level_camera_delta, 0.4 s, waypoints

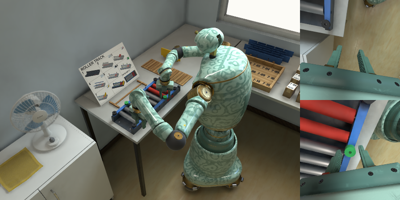R 46 1124 1225, 0 100 0, 99 0 -16, 44. L -104 1024 893, -1 100 1, 75 1 -66, 41. Base. Camera 1998, -3 69 73, 100 5 0

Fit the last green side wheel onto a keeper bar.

R514458547501500498500 L500499500500500500500 B499501500
